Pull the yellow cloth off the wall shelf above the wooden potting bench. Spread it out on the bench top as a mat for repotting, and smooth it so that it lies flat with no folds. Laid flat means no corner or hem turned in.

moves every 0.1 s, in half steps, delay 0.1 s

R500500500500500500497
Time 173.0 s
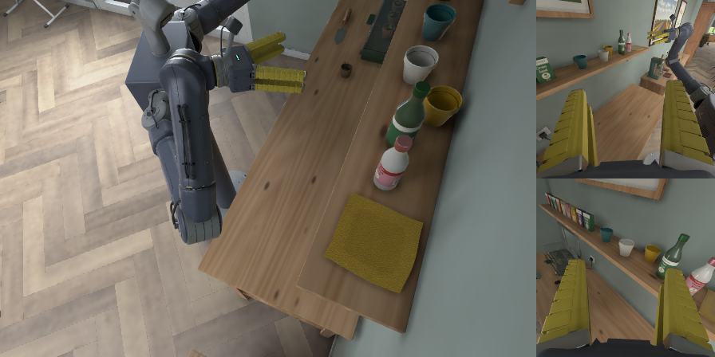C562 R505633392594517530531494405110e443691322 L508632544525514404404488474110e482709614

R500504488494500501500
R502512468483502504492
R503522442471504508500
R504532424460504511486
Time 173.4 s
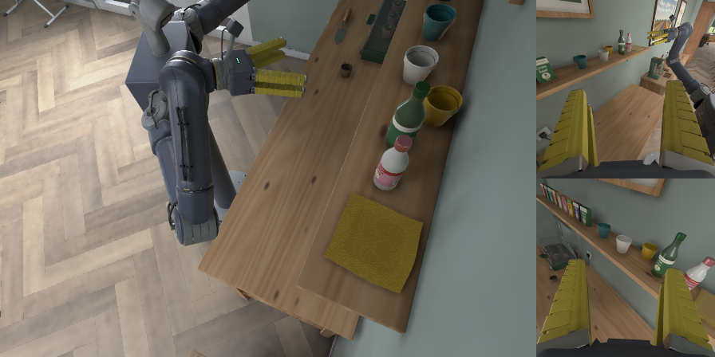C562 R506634388594521527531487406108e442691322 L508632544525514404404488474110e482709614

R505534412454504512500
R506536410452504514494
R505536412452506514500
R505534412452506514494
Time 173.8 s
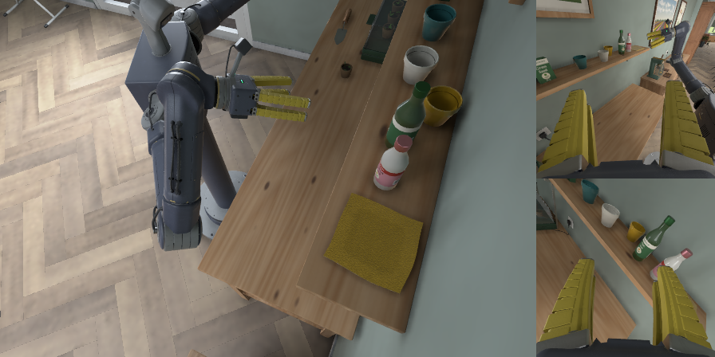C562 R506641370591537516531460414091e432691318 L508632544525514404404488474110e482709614

R505534412450506514500
R505534412450506514494
R505534412450506514500
R503532412450506514493
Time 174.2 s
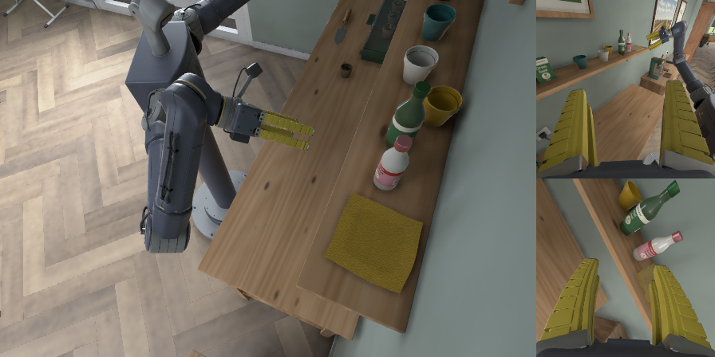C562 R507648352587549497533436431082e424690316 L508632544525514404404488474110e482709614

R505534412450506514500
R506534410450506514494
R505534412452504514500
R505532412454504512496
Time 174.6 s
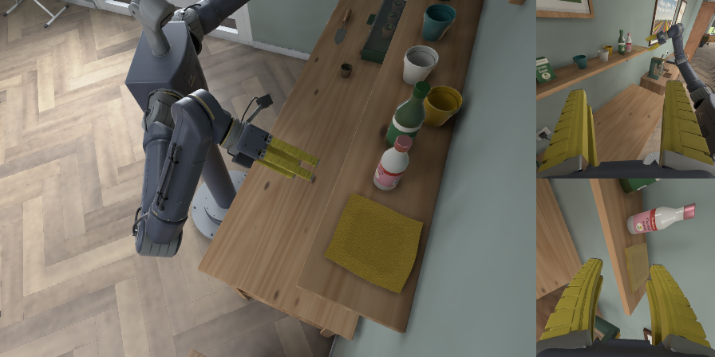C562 R508655333582553476539420455072e419692314 L508632544525514404404488474110e482709614

R504528424461504509500
R501522442469504508500
R500512466481504506500
R502504486
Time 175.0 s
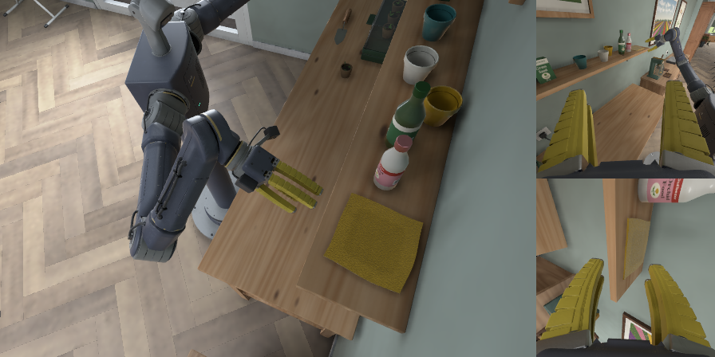C562 R508661319577551462544414476069e415696312 L508632544525514404404488474110e482709614

hold
R500500500500500500500
hold
hold
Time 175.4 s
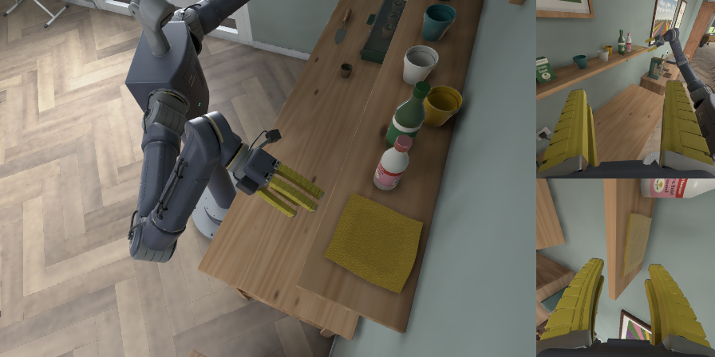C562 R508661318577550460545414477069e414696312 L508632544525514404404488474110e482709614

R504510499499500496500
R513524496495500489500
R521540493492500483500
R529550492489500478500
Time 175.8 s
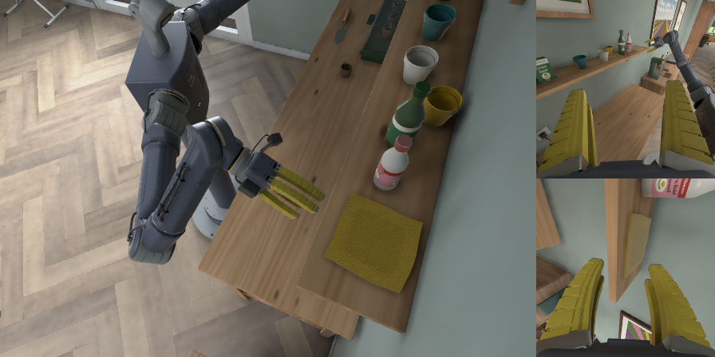C562 R510664318579546459540411479069e413698311 L508632544525514404404488474110e482709614

R536550488489498478500
R542544485492498483500
R549534480496500487500
R553526481495500491500
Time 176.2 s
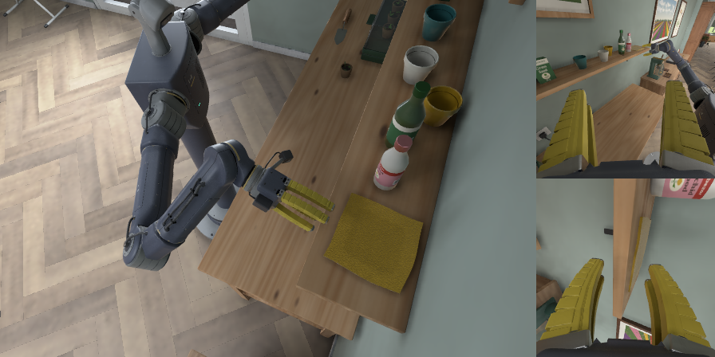C562 R518674315584532456528405485069e407706310 L508632544525514404404488474110e482709614

R547522482
R532518486499500496500
R519520490
R511522493
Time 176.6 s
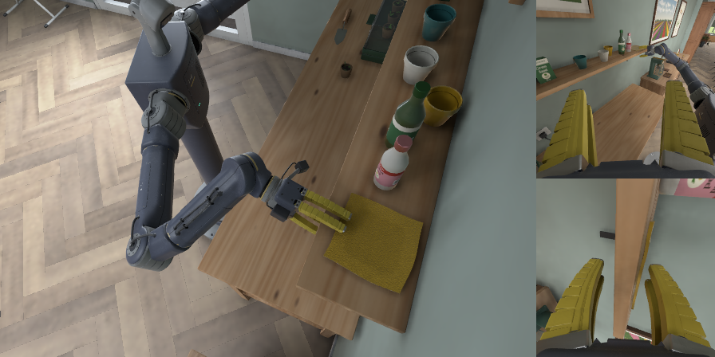C562 R526678311585528456525404487069e408707310 L508632544525514404404488474110e482709614

R506518497
R502508500
hold
hold
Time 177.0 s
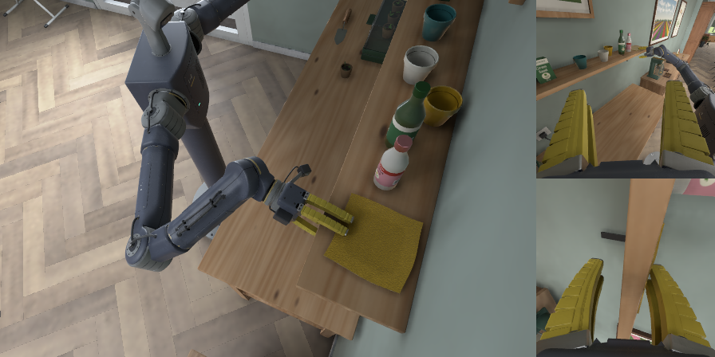C562 R527680311585527456524404487070e408708310 L508632544525514404404488474110e482709614

R483504508500496502500
R466504516500494502500
R451502520500492500500
R449502520500492500500
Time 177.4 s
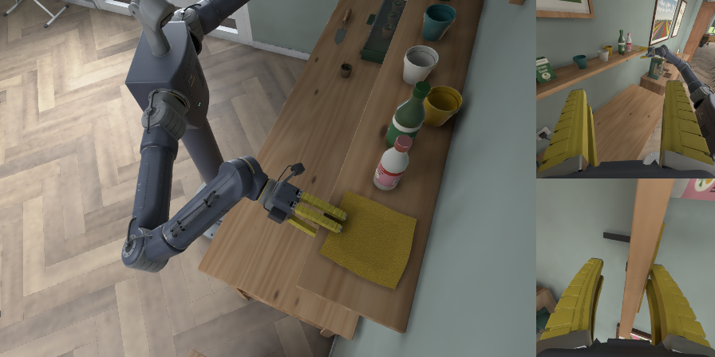C562 R523680313586527458524404488071e405709309 L508632544525514404404488474110e482709614

R449502520502492502500
R451498520502494502486
R466492516
R481486508500498500467
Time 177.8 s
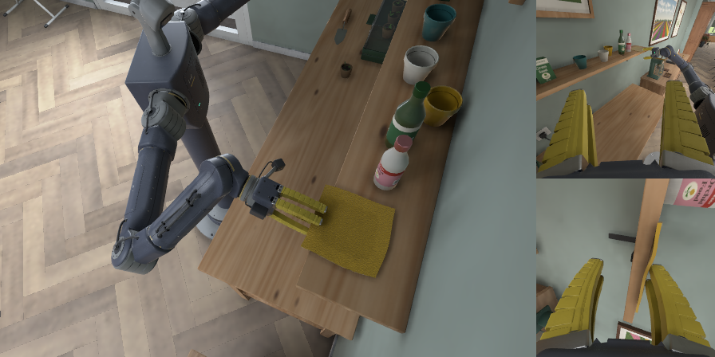C562 R513680317588527462525404489070e397711309 L508632544525514404404488474110e482709614

R498482502500500500500
R504480499500500500460
R508478497500500500460
R506476497500500500460
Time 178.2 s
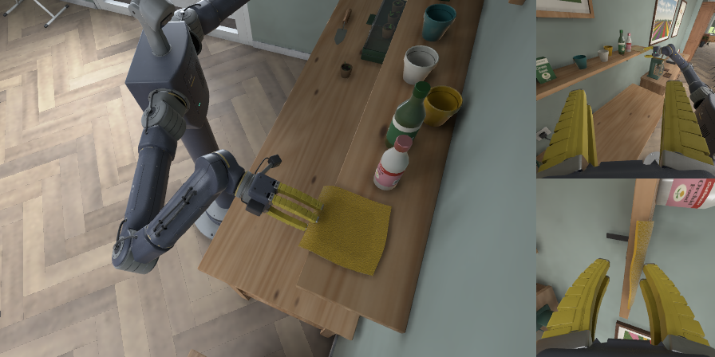C562 R513676317588527462525404489046e397711309 L508632544525514404404488474110e482709614

R506476497500500500461
R506480499
R504488499
hold
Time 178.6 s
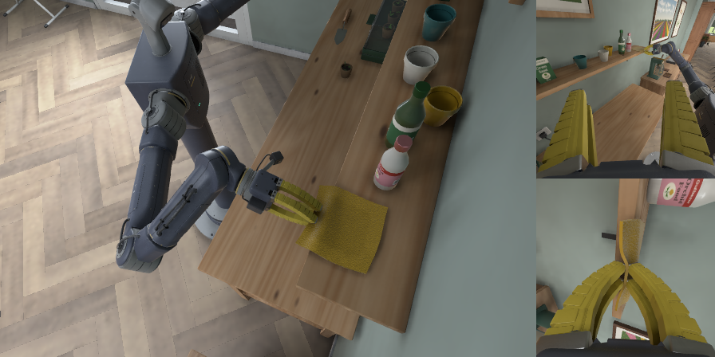C562 R514672317588528462525404489002e400709309 L508632544525514404404488474110e482709614

hold
R500500500
hold
R498500500
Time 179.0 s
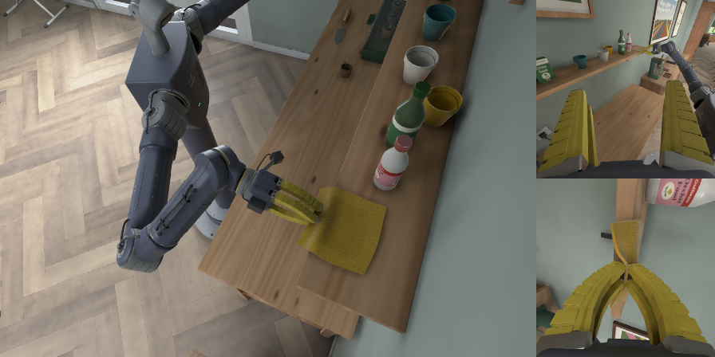C562 R514672317588527462525404489002e401709309 L508632544525514404404488474110e482709614

R481506508501500506500
R459512517504500513500
R436518526508500519500
R423528530511500524500
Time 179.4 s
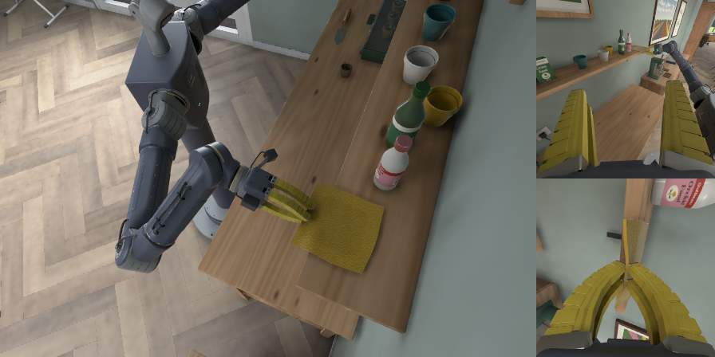C562 R509673319587533463530406487002e400709309 L508632544525514404404488474110e482709614

R421546530513500528500
R430566529512500530500
R447586523510500530500
R461600519511500528500
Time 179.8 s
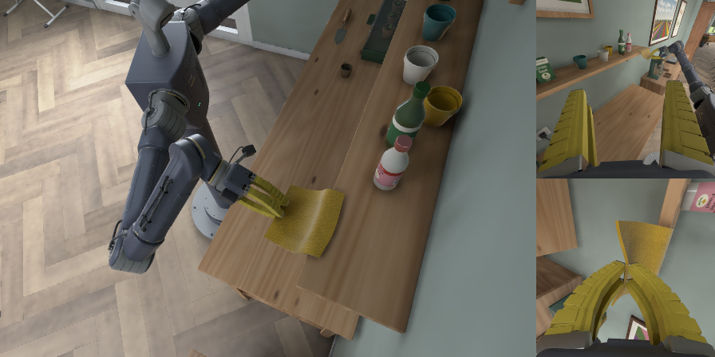C562 R494684325579551466547414480002e395711309 L508632544525514404404488474110e482709614

R468606514513500528500e472522500
R470606514513500528500
R472604513511500526500
R472606515511500526500
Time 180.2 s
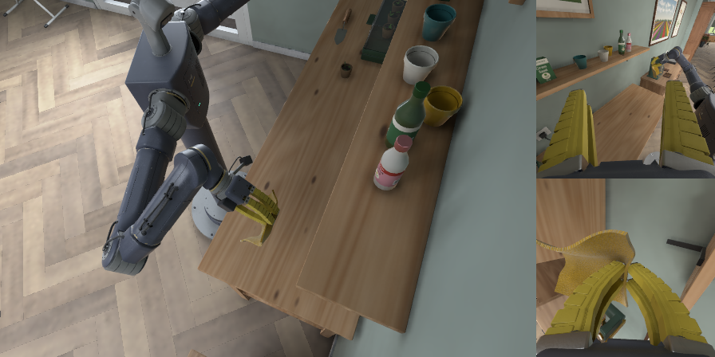C562 R487705329568567471562426473002e388715309 L508632544525514404404488474110e482709614

R470604514511500526500
R470604516509500523500e471518504
R468604514509500521500
R468604514509500521500
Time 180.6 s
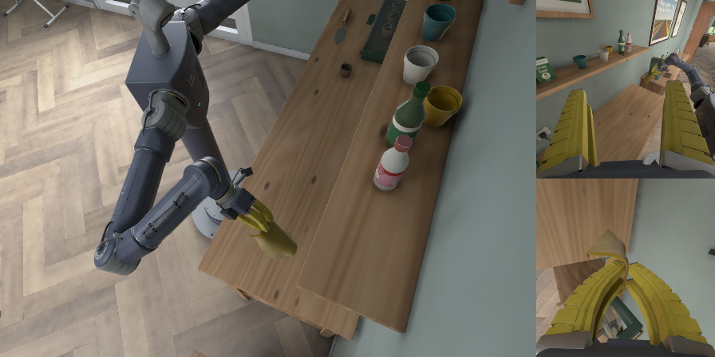C562 R481727332556579476573439469002e381718310 L508632544525514404404488474110e482709614

R468604516508500519500
R470602516508500517500e469516506
R468600516508500515500e471516506
R468600516506500515500e473514507
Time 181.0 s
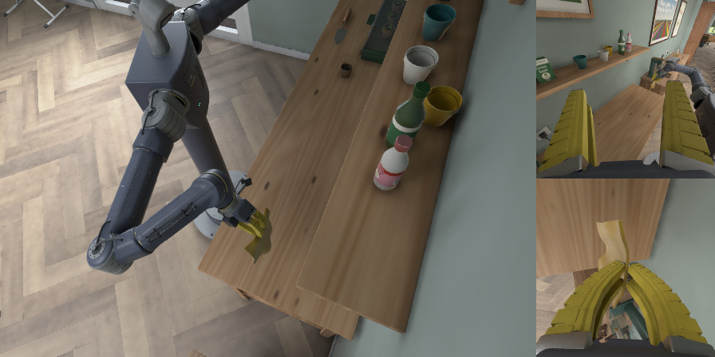C562 R475748335545587480580451465002e374721311 L508632544525514404404488474110e482709614

R468598516506498515500e475508505
R470590516506498513500e479508505
R476572511505500511500e487504504
R483550508503500506500e494502501
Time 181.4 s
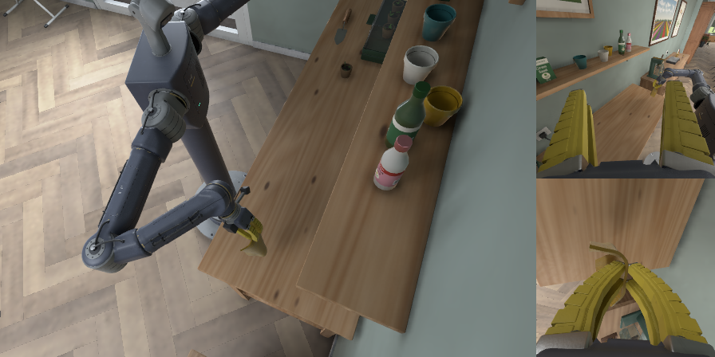C562 R469768338537592484584460464002e369723312 L508632544525514404404488474110e482709614

R491524505501500504500e496502501
R496508501
hold
hold
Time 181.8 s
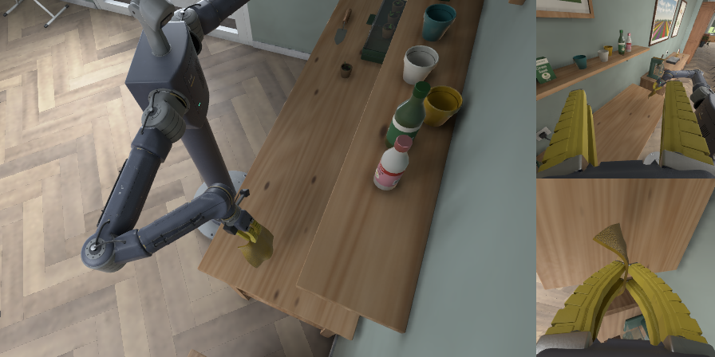C562 R467773339535593485585462463002e368724313 L508632544525514404404488474110e482709614

hold
hold
hold
hold
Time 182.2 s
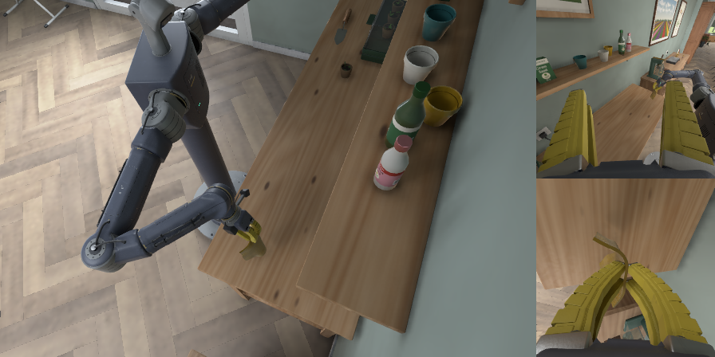C562 R467773339534593485585462463002e368724313 L508632544525514404404488474110e482709614

hold
hold
hold
hold
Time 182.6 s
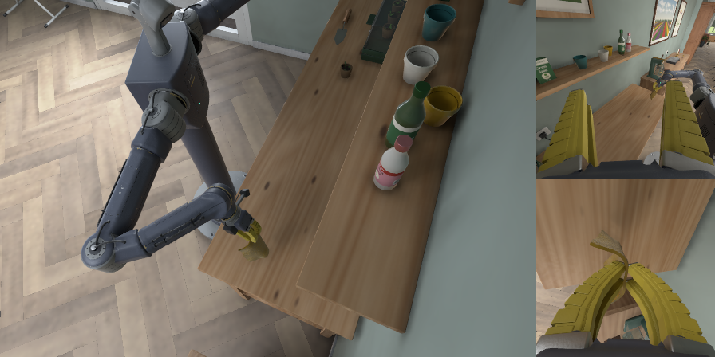C562 R467773339534593485585462463002e368724313 L508632544525514404404488474110e482709614

hold
hold
hold
hold
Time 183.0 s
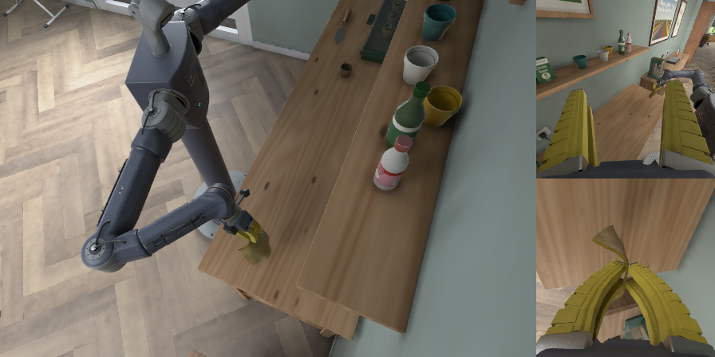C562 R467773339534593485585462463002e368724313 L508632544525514404404488474110e482709614

hold
R506522497
R517546494
R530566488
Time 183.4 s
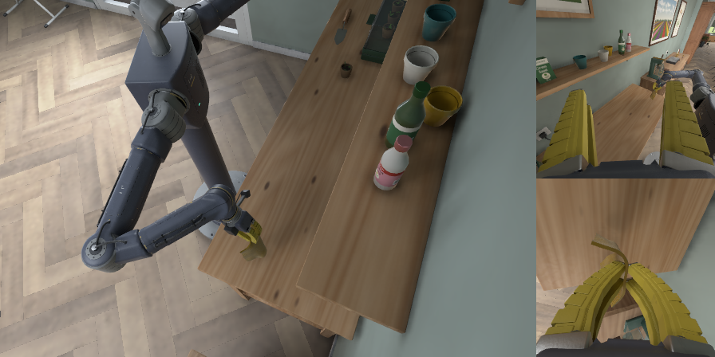C562 R468776339534593485585463463002e368724313 L508632544525514404404488474110e482709614

R541570483502500502500
R551570478501500504500
R555566477501500504500
R557562477501500504500
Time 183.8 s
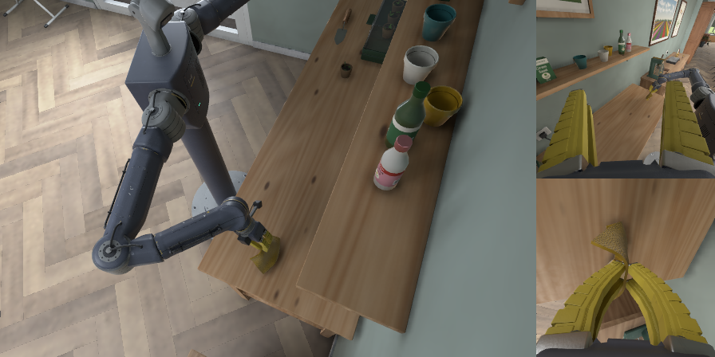C562 R477790335532594486586465463002e377722311 L508632544525514404404488474110e482709614

R560560475503500504500
R564554474501500504500
R564548474501500504500
R562540476501500504500
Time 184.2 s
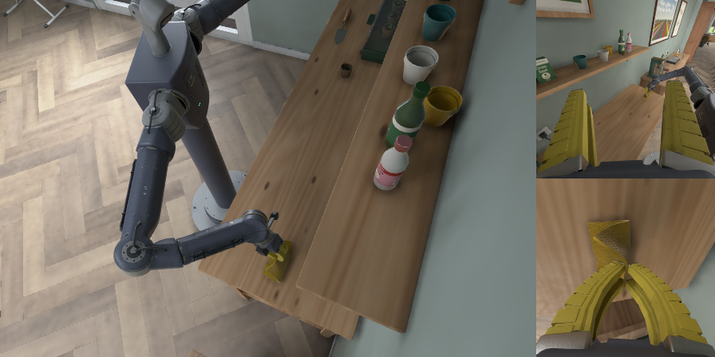C562 R489802329529595487587469462002e393719309 L508632544525514404404488474110e482709614

R564536474501500504500
R557530477501500504500
R549526480503500504500e563490508
R536522485503500504500
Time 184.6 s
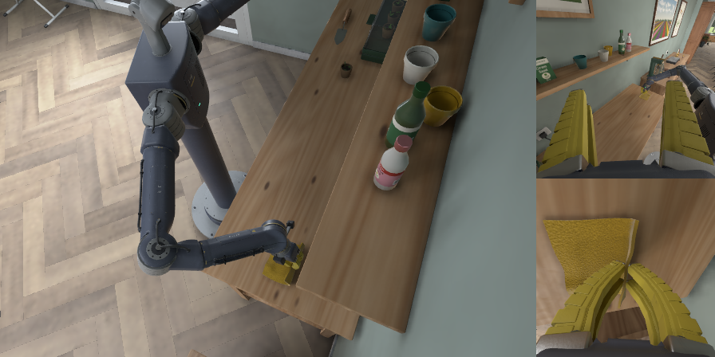C562 R501809324525596489588472462002e409718310 L508632544525514404404488474110e482709614

R530518488501500504534
R519512492499500504500
R513502494500500502500
hold
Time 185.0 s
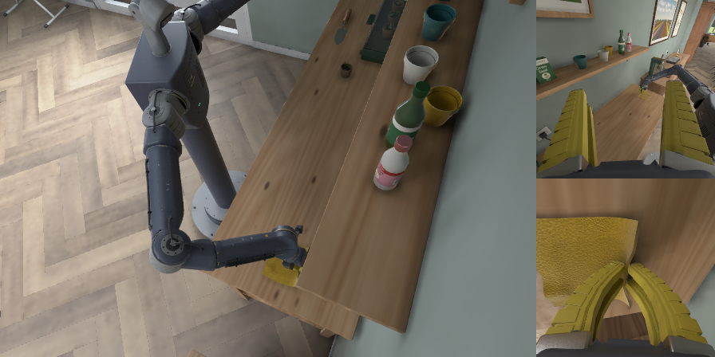C562 R507812322522597490589476462004e418717311 L508632544525514404404488474110e482709614

hold
hold
hold
hold
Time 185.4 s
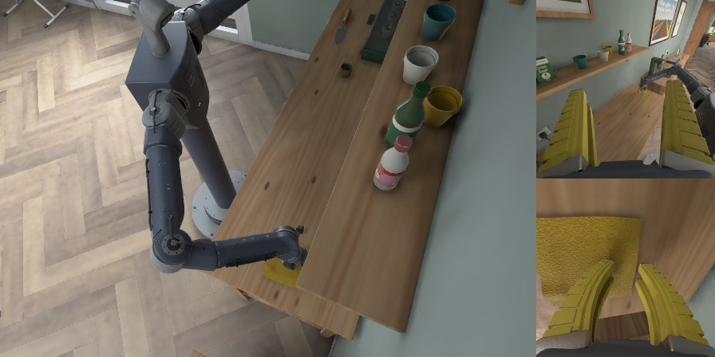C562 R507812322522597490589476462037e418717311 L508632544525514404404488474110e482709614

hold
R519496492
R534490486
R536468487
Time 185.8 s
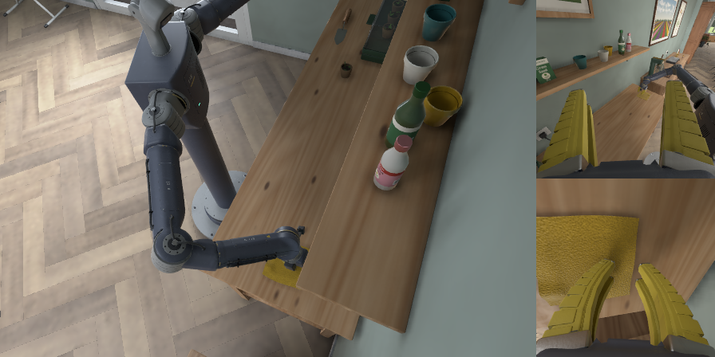C562 R509812320522597490589476462037e419717311 L508632544525514404404488474110e482709614

R519448492502506500500
R492444503507524495500
R466458516511546491500
R449472522515560490500
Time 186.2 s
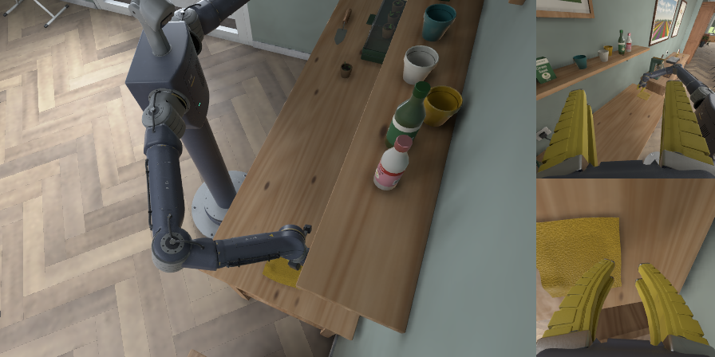C562 R511802320523597491584475451037e419715311 L508632544525514404404488474110e482709614

R445482523517566490500
R447486521517568490500
R447488521518568488500
R449486522518568488500
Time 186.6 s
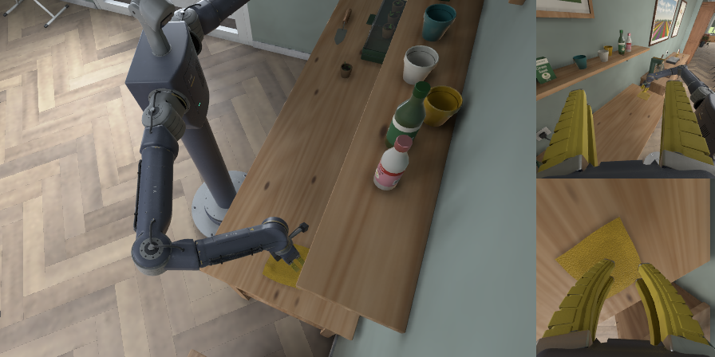C562 R500798325526596490550478416037e406717309 L508632544525514404404488474110e482709614

R447488521520568488503
R449486522519566490500
R447488521519566490500e443516501
R447488521517566490500
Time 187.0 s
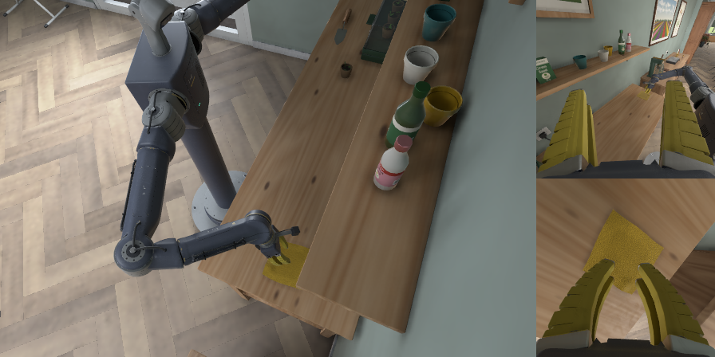C562 R489795329530595489504487401037e394719309 L508632544525514404404488474110e482709614

R451488520515562490500
R459490517513548492500
R472494513509532495500
R485496506504518499500
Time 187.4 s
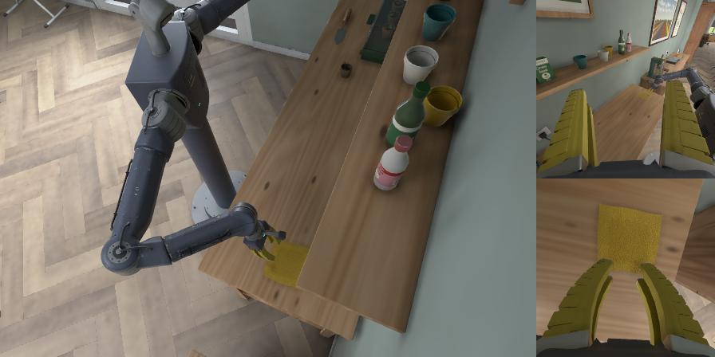C562 R480793333532594487465499406042e383722310 L508632544525514404404488474110e482709614

hold
R500500500
hold
R502504500
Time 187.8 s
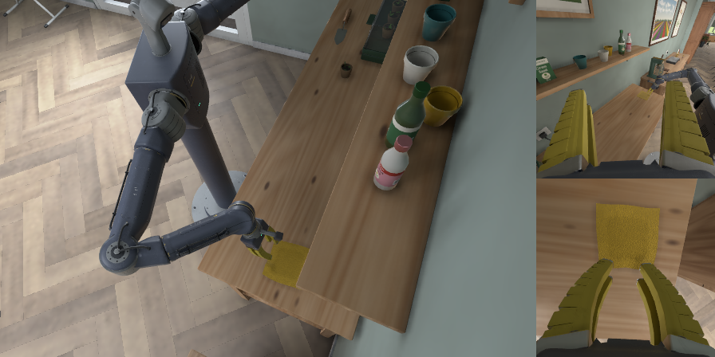C562 R479793334531594486460500408042e382722310 L508632544525514404404488474110e482709614

R511514495500498500500
R524528489500496500500
R535542482500494500500
R541550481
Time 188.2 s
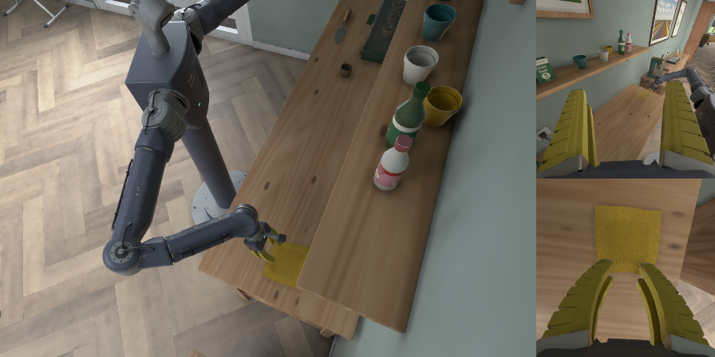C562 R482797332531594487462500408042e384722310 L508632544525514404404488474110e482709614

R543552479500496498500
R541550483500496500500
R528542487500496500500
R515536494
